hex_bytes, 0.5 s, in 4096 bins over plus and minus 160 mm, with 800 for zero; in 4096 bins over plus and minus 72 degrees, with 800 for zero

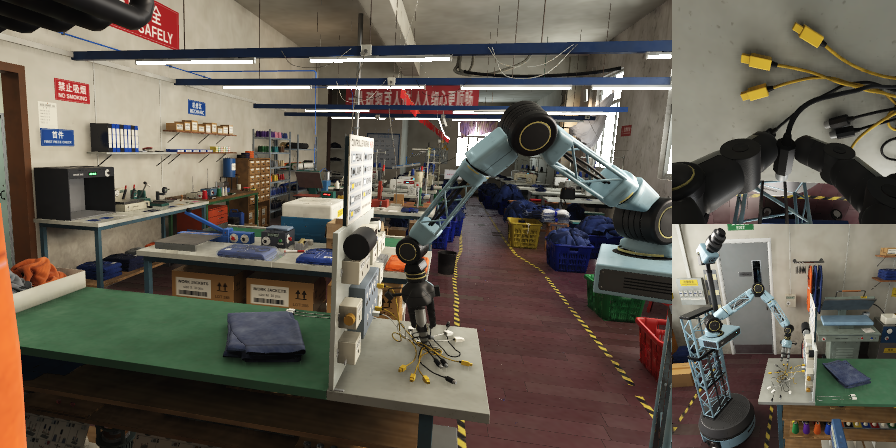R 289 560 1418, 18 98 2, 16 -5 99, 9, tips 0 -16 175, 30 98 176, 0 16 177, -30 95 176. Base. Camera 702, 0 15 99, 100 -3 0

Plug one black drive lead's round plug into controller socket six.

8928FB7CC72281B341FFF800800800800800800800800800800800800800800800
